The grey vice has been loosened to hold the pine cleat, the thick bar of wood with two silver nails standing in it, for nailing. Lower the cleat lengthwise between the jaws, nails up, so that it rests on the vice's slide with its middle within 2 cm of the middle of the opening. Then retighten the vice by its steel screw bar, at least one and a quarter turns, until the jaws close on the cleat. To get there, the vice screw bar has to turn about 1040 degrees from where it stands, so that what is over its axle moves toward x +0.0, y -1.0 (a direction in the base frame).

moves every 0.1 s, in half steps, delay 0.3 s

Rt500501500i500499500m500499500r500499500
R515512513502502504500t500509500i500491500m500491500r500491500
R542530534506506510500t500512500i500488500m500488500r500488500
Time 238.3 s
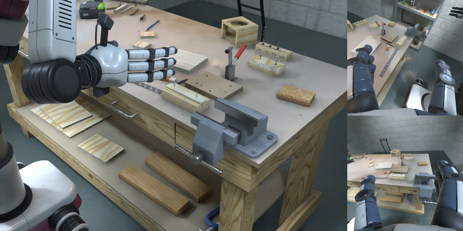C534 R482584435552517583585502447126t500425645i523574647m500574647r477574647e447513437 L398588573584538461463486408126t500576645i523426647m500426647r477426647e271561606

R562544553507510516500t500511500i500489500m500489500r500489500
R571550562509514520500t500509499i500491499m500491499r500491499e530518536
R573550568509516524500t500506499i500496499m500496499r500496499e528518543
R571548574509518526500t500502500i500501500m500501500r500501500e520514547
R566546577509520528500t500503502i500496501m500496501r500496501e511508553
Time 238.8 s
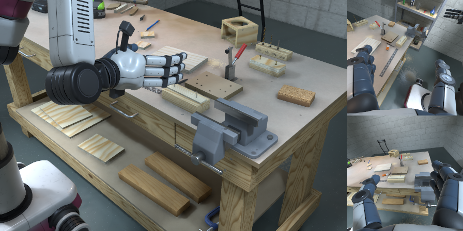C534 R493592444555519581581513442105t500437646i523560647m500560647r477560647e452516441 L398588573584538461463486408126t500576645i523426647m500426647r477426647e271561606

R562542581507522530500t500499500i500499500m500499500r500499500e503504560
R554538581504522532500t500503500i500497500m500497500r500497500e495500566
R544532578504522532500t500512500i500494500m500494500r500494500e487496571
R534526574502522532500t500502500i500499500m500499500r500499500
R527522571500522534500t500507500i500497500m500497500r500497500
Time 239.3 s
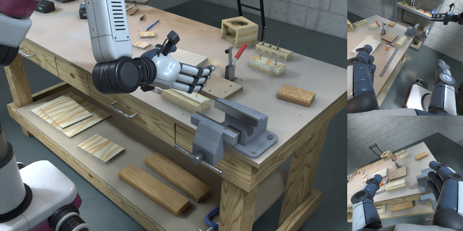C534 R511604464562528573564537432099t500440646i523556647m500556647r477556647e455518455 L398588573584538461463486408126t500576645i523426647m500426647r477426647e271561606

R521518569500524534500t500495499i500503500m500503500r500503500
R513518567500524534500t500496499
R507518562498522534500
R503518560498520532500
R501520556498520532500
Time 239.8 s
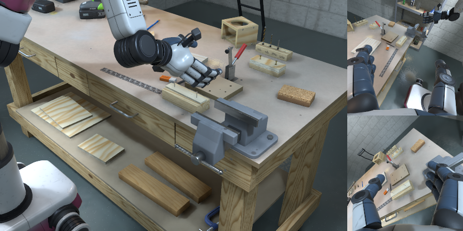C534 R518610482564545562536553423094t500444646i523555647m500555647r477555647e447516472 L398588573584538461463486408126t500576645i523426647m500426647r477426647e271562606

R497524554496520532500
R495526552494520532500
R493528552495520530500
R492530550493520528500
R490532548491520526500
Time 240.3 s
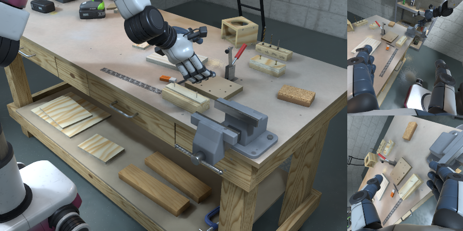C534 R517617497558565549505558418097t500442645i523556647m500556647r477556647e439514482 L398588573584538461463486408126t500576645i523426647m500426647r477426647e271562606

R490534546489520521500
R490538546487520519500
R488538545487520515500
R488536543485520511500
R486534543486520507500
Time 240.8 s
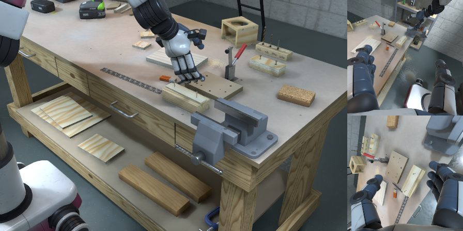C534 R515626509550580533477549416097t500442645i523556647m500556647r477556647e438516486 L398588573584538461463486408126t500576645i523426647m500426647r477426647e271562606

R486534543486520505500
R484532541484520505500
R482530539482520505500
R480528537482520505500
R478526537480520503500
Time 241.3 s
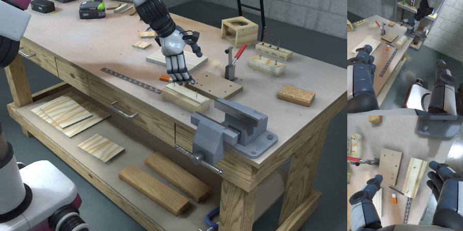C534 R511635520548587513459535416097t500442645i523556647m500556647r477556647e441521490 L398588574584538461463486408126t500576645i523426647m500426647r477426647e271562606

R474524537478520503500
R472522537478520503500
R470522535476520503500
R468520535474520503500
R464520534474520501500
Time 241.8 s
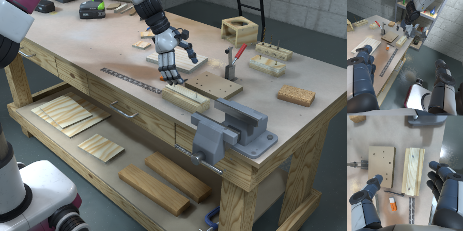C534 R505641529545588488443518420097t500442645i523556647m500556647r477556647e443529499 L398588573584538461463486408126t500576645i523426647m500426647r477426647e271562606

R460518532474518501500
R469514523480512501500
R486508509
hold
hold
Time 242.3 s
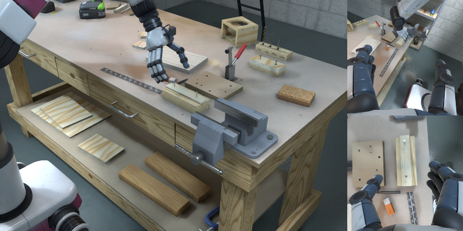C534 R496646536540583462430501429097t500442645i523556647m500556647r477556647e441542512 L398588574584538461463486408126t500576645i523426647m500426647r477426647e271562606

hold
R504526498504500504500t500507500i500496500m500496500r500496500
R506554496510500508500
R508572494513498513500t500506500
R506570494513498513500t500502500i500496500m500496500r500496500e536534494
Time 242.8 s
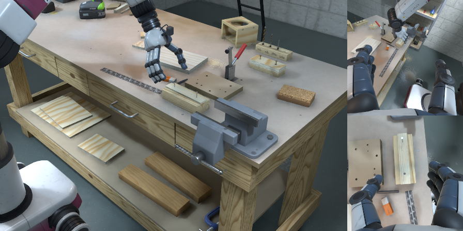C534 R496648536539584462430500429096t500442645i523556647m500556647r477556647e442543512 L398588573584538461463486408126t500576645i523426647m500426647r477426647e271562606

R504558494510500510500e524528495
R502542496508500506500t500498500i500499500m500499500r500499500
R502524498t500507500i500496500m500496500r500496500
R502506500502500502500t500499500i500499500m500499500r500499500
Rt500507500i500496500m500496500r500495500
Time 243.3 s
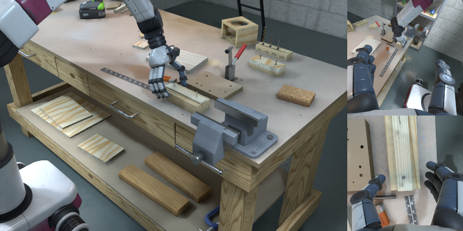C534 R497664535531590470430500428086t500447645i523551647m500551647r477551647e450551511 L398588573584538461463486408126t500576645i523426647m500426647r477426647e271562606

Rt500499500i500501500m500501500r500501500
Rr500501500
Rt500505500i500493500m500493500r500493500
Rt500511500i500489500m500489500r500489500
Ri500489500m500489500r500489500
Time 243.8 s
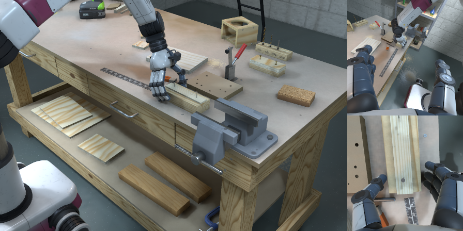C534 R498665535530591470430500429082t500450645i523549647m500549647r477549647e451551510 L398588573584538461463486408126t500576645i523426647m500426647r477426647e271562606

Rt500509500i500488500m500488500r500488500
Rt500506500i500490500m500490500r500489500
Rt500502499i500496499m500496499r500496499
Rt500514498i500493499m500493499r500494499
R502502500t500525495i500489498m500489498r500490498
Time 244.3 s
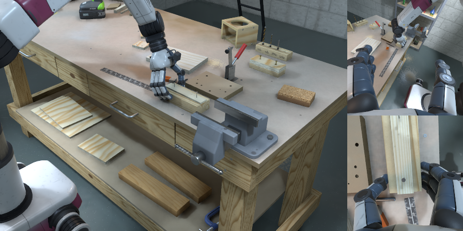C534 R497665535530591470430500428061t500458646i523536647m500536647r477537647e451551510 L398588573584538461463486408126t500576645i523426647m500426647r477426647e271562606

Rt500526494i500489498r500489498
Rt500528493i500484497m500484497r500485497
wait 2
R500476500
R500448500
R500420500
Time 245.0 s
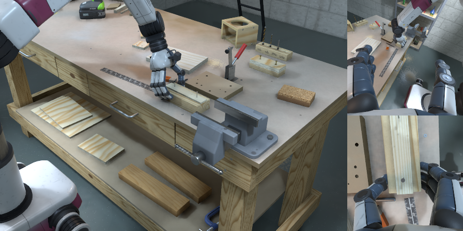C534 R498665535530591470430500428058t500460645i523536647m500536647r477536646e451552510 L398588573584538461463486408126t500576645i523426647m500426647r477426647e271562606

R498406498
R504400490e482432465
R507402476
R512414455
R517430435498500498500
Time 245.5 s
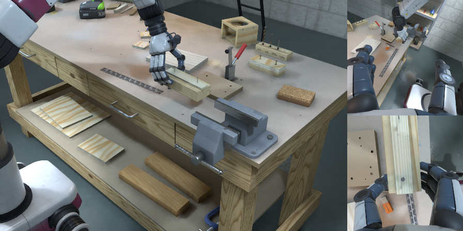C534 R498646534530591471430500428058t500460645i523535647m500536647r477536646e448538503 L398588573584538460463486408126t500576645i523426647m500426647r477426647e271562606

R524452419
R528472409
R529488403496500500500
R529498401e506478454
R527502401e506482458
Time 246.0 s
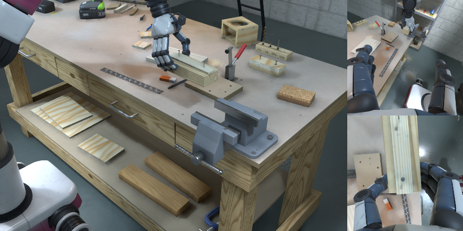C534 R503630517531590471430501428058t500460645i523535647m500536647r477536646e448524488 L398588573584538460463486408126t500576645i523426647m500426647r477426647e271561606

R527500403498502498500e508484454
R529500405496502498500
R526502409496500498500
R522500425
R515500445
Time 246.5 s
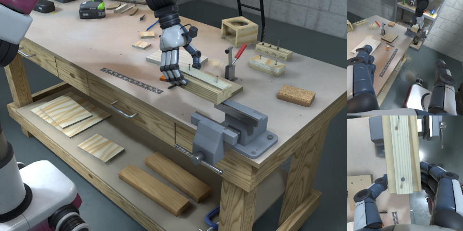C534 R510630491531590469430500429058t500460645i523535647m500536647r477536646e451519475 L398588573584538460463486408126t500576645i523426647m500426647r477426647e271561606

R507500470
R502500490
hold
hold
hold
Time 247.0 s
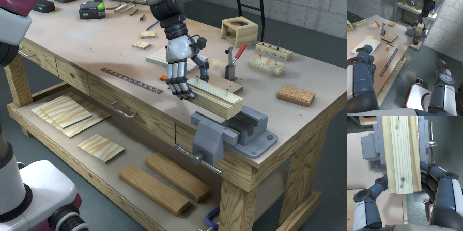C534 R514630479532590469430500428058t500460645i523535647m500536647r477536646e452518468 L398588573584538461463486408126t500576645i523426647m500426647r477426647e271561606

R502514504
R502534506
R500548504
R500554502
R500556500e516532537
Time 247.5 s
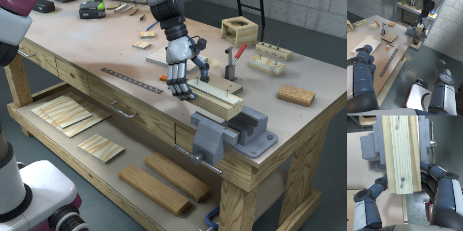C534 R514634480532589468430499428058t500460645i523535647m500536647r477536646e454520470 L398588573584538461463486408126t500576645i523426647m500426647r477426647e271561606

R500554500e514532537
R500542500e513528529
R500530500500500500500e509520520
R498516500e503510512
Re500504506
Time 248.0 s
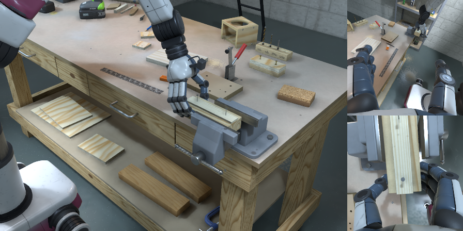C534 R514647480532589468430499428058t500460645i523535647m500536647r477536646e458528478 L398588574584538461463486408126t500576645i523426647m500426647r477426647e271561606

hold
hold
hold
Rt500526494i500515500r500515500
Ri500514500
Ri500515500m500482497r500515500
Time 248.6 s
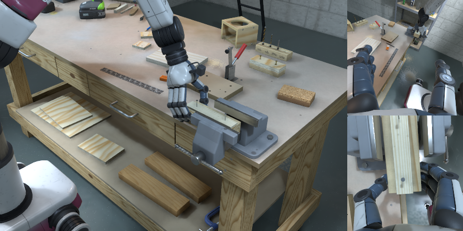C534 R514650480532589468430499428058t500460645i523535647m500536647r477536646e459529480 L398588573584538461463486408126t500576645i523426647m500426647r477426647e271561606

Rt500519495i500515498m500475495r500515498
Ri500515498m500472495r500508500
Rt500516496i500515497r500503500
Ri500515497r500498501
Ri500515496
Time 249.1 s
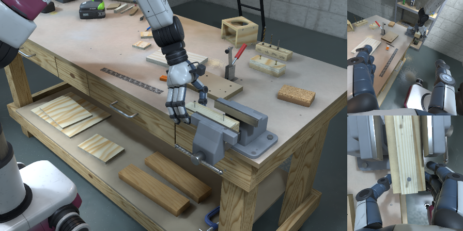C534 R514650480532589468430499428058t500467644i523556646m500542647r477556646e459529480 L398588573584538461463486408126t500576645i523426647m500426647r477426647e271562606

Ri500513496
Ri500511496
hold
hold
R502500500490500490500
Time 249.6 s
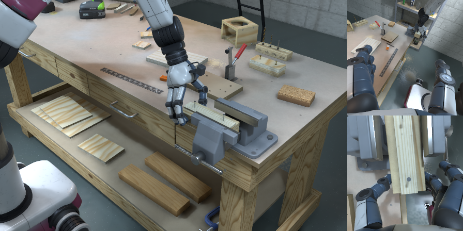C534 R514650480532589468430499428058t500467644i523577641m500542647r477554647e459529480 L398588573584538461463486408126t500576645i523426647m500426647r477426647e271562606

R504502500479500479500
R504504502473500473500
R504502500473500471500
R506502496473498471500e436564615
R508504494473498471500
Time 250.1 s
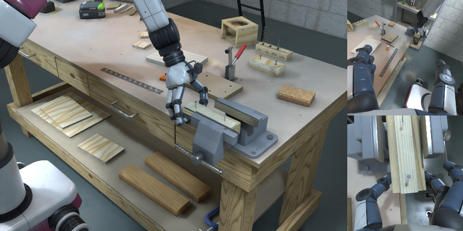C534 R515650480542581458430499429058t500467644i523580640m500542647r477554647e452534495 L398588574584538461463486408126t500576645i523426647m500426647r477426647e271561606

R510504494473500471500e460572574
R515504489473500471500e480566549
R519504483473500471500e490566538
R521504481473500473500e503564524
R519504485475500475500e511560515
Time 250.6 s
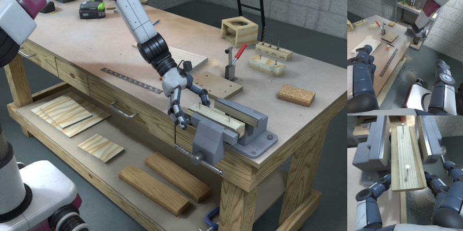C534 R518650477559556442430500428058t500467644i523580640m500542647r477554647e441550517 L398588574584538461463486408126t500576645i523426647m500426647r477426647e271561606

R517506487479498477500e518550505
R510504490489498485500e510530502
R502500494496500494500
hold
hold
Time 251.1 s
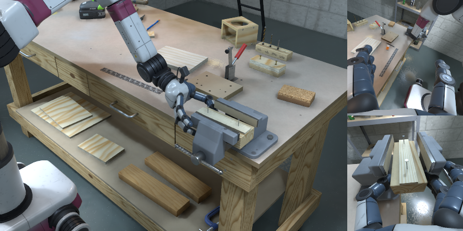C534 R522651473568531434431500428058t500467644i523580640m500542647r477554647e444563520 L398588574584538461463486408126t500576645i523426647m500426647r477426647e271561606

hold
R500500500t500508499i500502500m500486499
Rt500499500i500501500m500500501
Rt500499500i500501500m500501500r500502500
Rt500498500i500502500m500503500r500503500
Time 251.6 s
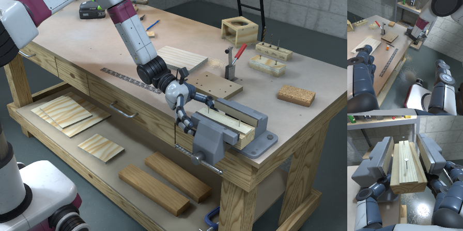C534 R522651473568531434430500428058t500467644i523581640m500542647r477554647e443564520 L398588573584538461463486408126t500576645i523426647m500426647r477426647e271561606

Rt500497500i500503499m500503500r500505500
Rt500487500i500503501m500508499r500508500
Rt500472500i500497504m500516499r500516500
Rt500466500i500493506m500520499r500515500
Rt500472501i500491506m500517501
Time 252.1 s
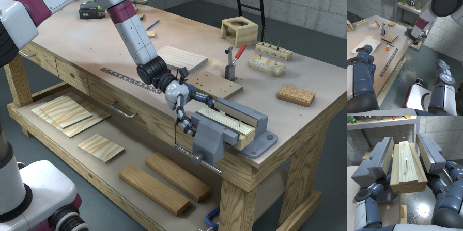C534 R522651473568531434430500428068t500462644i523585639m500547648r477559647e444564520 L398588573584538461463486408126t500576645i523426647m500426647r477426647e271561606

Rt500483500i500493504m500510500
Ri500495503m500508500
Rt500495499i500495502m500506499
Ri500495502m500504499
Ri500494502
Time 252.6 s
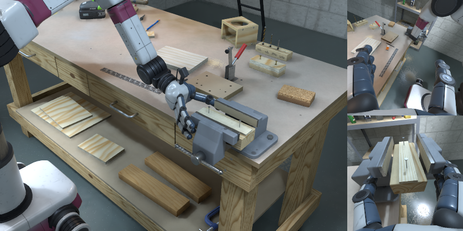C534 R522651473568531434430500428124t500428646i523578645m500570647r477574647e443564520 L398588573584538461463486408126t500576645i523426647m500426647r477426647e271561606

Ri500494502
hold
R491498512504500506500e502476492
R473492529513500515500i500495502e507438474
R458472540519500521500e496408468
R450444538519498521500i500496502e478388463
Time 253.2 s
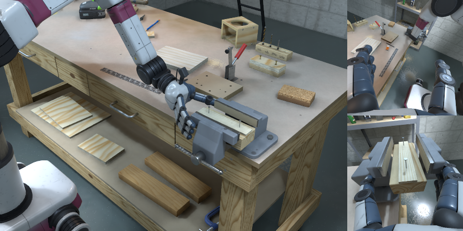C534 R521651474568532434430500428126t500424645i523574646m500574647r477574647e444563520 L398588573584538461463486408126t500576645i523426647m500426647r477426647e271561606

R457424512511496517500i500499501
R477412475502490510500i500502499
R495420446496484506500i500503499e483416447
R505434436492482504500e495434448
R513454437492484504500
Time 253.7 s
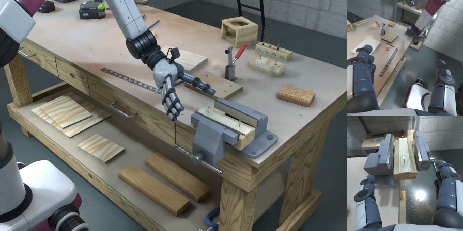C534 R512637478565549441433498425126t500424645i523571648m500574647r477574647e438537511 L398588573584538460463486408126t500576645i523426647m500426647r477426647e271561606

R517470445492486504500
R516482451494486504500
R518488455496486502500
R520494455498488502500
R520498455498488500500
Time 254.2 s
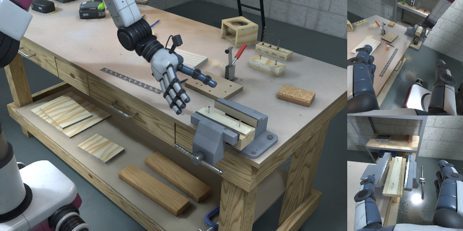C534 R515625464571548449446491417126t500424645i523574647m500574647r477574647e438526501 L398588573584538460463486408126t500576645i523426647m500426647r477426647e271561606

R520500455498486500500
R522500455500486500500
R522502453500486500500
R522504453500484498500e539496440
R522504453502484498500e535498442
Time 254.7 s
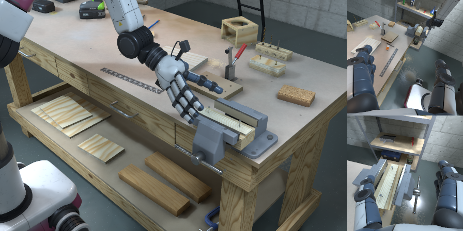C534 R520624452576548457456490411126t500424645i523574647m500574647r477574647e447524489 L398588573584538461463486408126t500576645i523426647m500426647r477426647e271561606

R520504453502484498500
R516504451502484498500
R514506451502482496500
R510506452502482496500
R508504454502482496500
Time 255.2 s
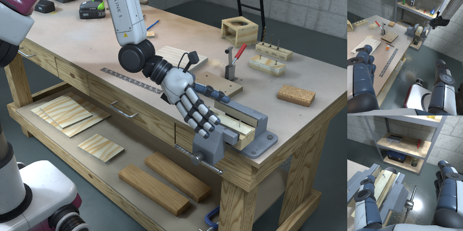C534 R526625440582547468469491405126t500424645i523574647m500574647r477574647e456523471 L398588573584538460463486408126t500576645i523426647m500426647r477426647e271561606

R502504454502480496500
R498504454502480496500
R494504456502482496500
R492504458500482496500e505508446
R490506459500480498500e508512466
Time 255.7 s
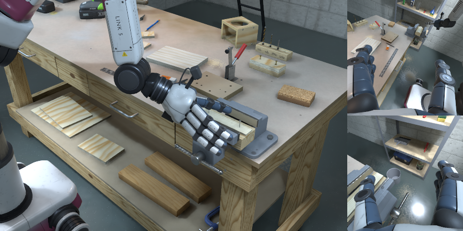C534 R527627428588545484485494401126t500424645i523574647m500574646r477574647e460523449 L398588573584538460463486408126t500576645i523426647m500426647r477426647e271561606

R486506459502480500500e511516481
R484510459502480500500e513518477
R484516459500478502500e517526471
R484526461500476504500e525536475
R486538465500474506500e529544475
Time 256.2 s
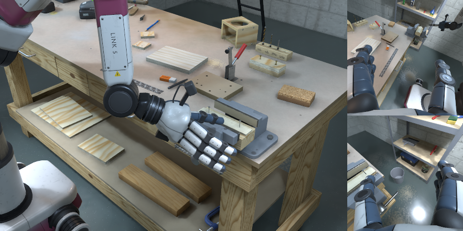C534 R524628418590544500502495400126t500424645i523574647m500574646r477574647e463527439 L398588573584538460463486408126t500576645i523426647m500426647r477426647e271562606

R489548473502472508500e528550463
R495558482504468510500
R499562488504466510500
R500562490502468510500
R500546494502476508500
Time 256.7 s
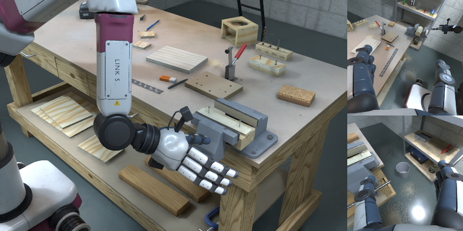C534 R521639410584549522527497404126t500424645i523574647m500574646r477574647e469538430 L398588573584538461463486408126t500576645i523426647m500426647r477426647e271561606

R498522496502488504500
hold
hold
hold
R521506511
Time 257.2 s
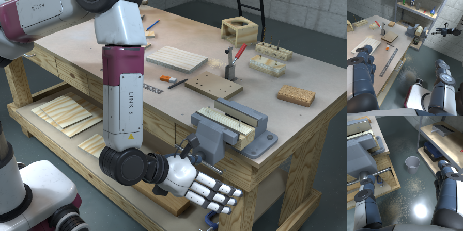C534 R520648409576553537544500410126t500424645i523574647m500574646r477574647e472547423 L398588573584538461463486408126t500576645i523426647m500426647r477426647e271561606

R543510524
R555516531
R555522529
R543530516
R530538503
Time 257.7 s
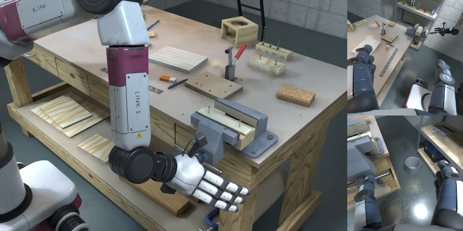C534 R528650413576553537544500410126t500424645i523574647m500574646r477574647e473548424 L398588573584538461463486408126t500576645i523426647m500426647r477426647e271561606

R516550499
R504564502
R481578517
R460588534
R437568555
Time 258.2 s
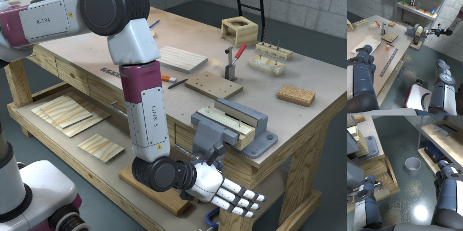C534 R535661415576552538544501410126t500424645i523574647m500574646r477574647e475557419 L398588574584538461463486408126t500576645i523426647m500426647r477426647e271561606

R423534570496498500500
R422488576t500496499
R430448571t500493497
R453414552t500490496
R476392531t500488495
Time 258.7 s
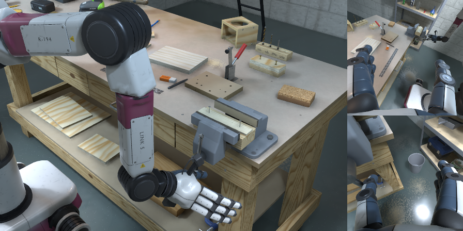C534 R521673428576553537543500410125t500431648i523574647m500574646r477574647e475563416 L398588573584538461463487408126t500576645i523426647m500426647r477426647e271561606

R512388499t500487494
R543402470t500490495
R569436443
R579474430
R579518430t500503501
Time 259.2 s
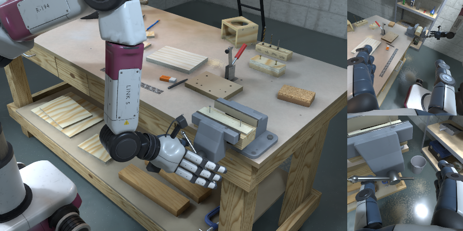C534 R518650432576553537545499411126t500420643i523574647m500574646r477574647e472542430 L398588574584538461463486408126t500576645i523426647m500426647r477426647e271561606

R569556437t500507504
R544588458t500510506
R517608483t500513507
R487610517t500519510
R460598544t500521510
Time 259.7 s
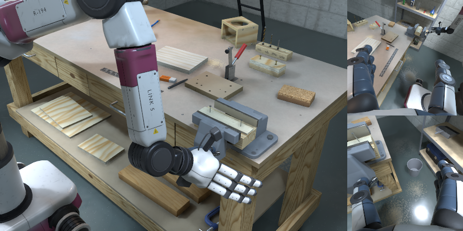C534 R534656417575553540545502411126t500409637i523574647m500574646r477574647e473553421 L398588573584538461463487408126t500576645i523426647m500426647r477426647e271561606

R439562565t500520508
R424514574t500511504
R424468574t500502501e501460526
R439434565t500494498
R464402542t500488496
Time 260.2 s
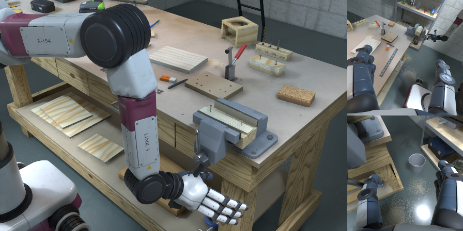C534 R524674427576553538544501410118t500438649i523574647m500574646r477574647e474564414 L398588573584538461463487408126t500576645i523426647m500426647r477426647e271561606

R491384520t500483494
R527390489t500481493
R558410463t500483493
R575452438t500489495
R582490426t500494497
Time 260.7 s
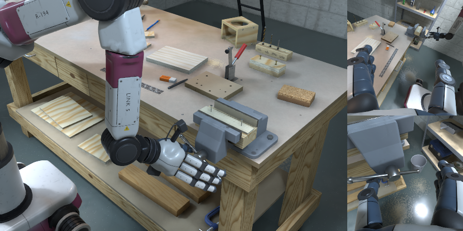C534 R517653434576553537545498411126t500429647i523574647m500574646r477574647e471544427 L398588573584538461463487408126t500576645i523426647m500426647r477426647e271561606

R575534432t500500501
R561570445t500506504
R532598467t500510506
R504612494t500516508
R475608527t500520510
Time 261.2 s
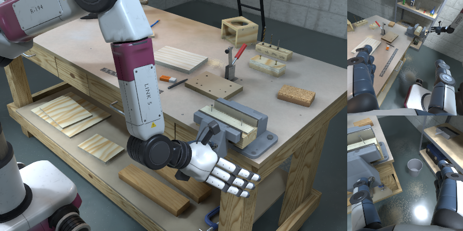C534 R535653419576553539545501411126t500410637i523574647m500574646r477574647e472549420 L398588574584538461463486408126t500576645i523426647m500426647r477426647e270561606

R449588554t500522510
R432542573t500516507
R420496576t500508503
R428452571t500500501
R447420558t500492498
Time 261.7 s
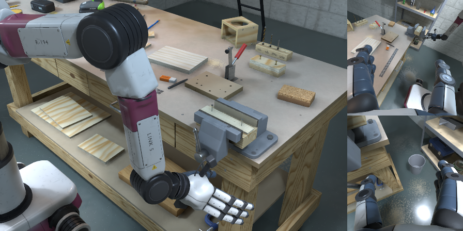C534 R527675426576553538544502410123t500433648i523574647m500574646r477574647e473565412 L399588573584538461463486408126t500576645i523426647m500426647r477426647e271562606

R476394533t500486496
R504382506t500483494
R539394478t500482493
R568422453t500486493
R579468434t500491495
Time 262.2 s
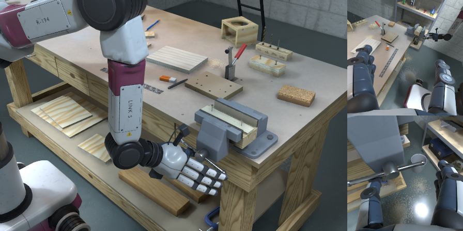C534 R517657435576554536545498411123t500433649i523574647m500574646r477574647e472546425 L398588573584538461463487408126t500576645i523426647m500426647r477426647e271561606

R582508426t500497498
R569552435t500502501
R552582452t500508504
R521604479t500511506
R494612508t500517509e505590442
